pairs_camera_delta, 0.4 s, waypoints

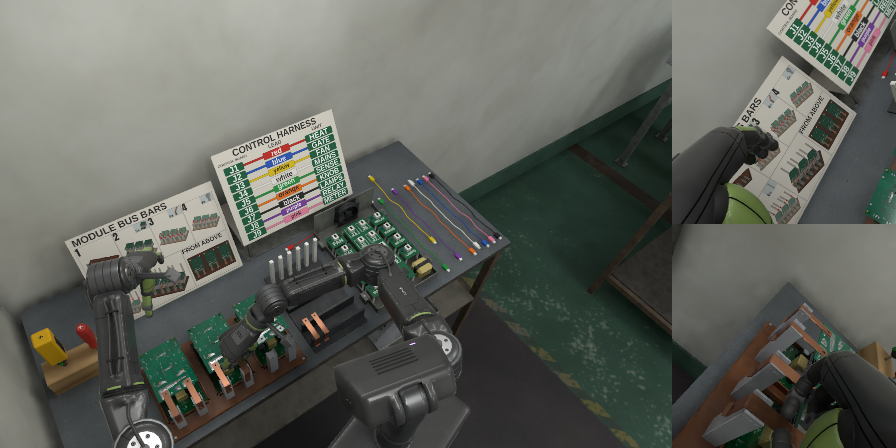R -254 362 1288, -13 62 77, -78 42 -47, 3, tips 18 33 106, 18 58 108, 7 45 64, -10 43 56, -22 41 52. L -405 139 1095, -4 63 78, 8 78 -63, 96, tips 15 22 118, 21 -115 119, 4 -115 120, -13 -116 116, -28 -113 96. Base. Camera 1339, 5 -63 -78

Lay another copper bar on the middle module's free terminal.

R: position x=+0 y=+0 z=+2 rotation rx=-0.4 ry=+0.8 rz=+0.1 grip=+9 thumb thumb_x=-1 thumb_y=-7 thumb_z=+0 index index_x=-1 index_y=+7 index_z=+0 middle middle_x=+0 middle_y=+0 middle_z=+2 ring ring_x=+0 ring_y=-1 ring_z=+1 little little_x=+0 little_y=+0 little_z=+0 | L: position x=-1 y=+0 z=+1 rotation rx=+0.1 ry=+0.1 rz=+0.4 thumb thumb_x=+0 thumb_y=+0 thumb_z=+0 middle middle_x=+0 middle_y=+0 middle_z=+1 ring ring_x=+0 ring_y=+0 ring_z=+0 little little_x=+0 little_y=+0 little_z=+0 | base forward=+0 left=+1 turn_left=+0.0
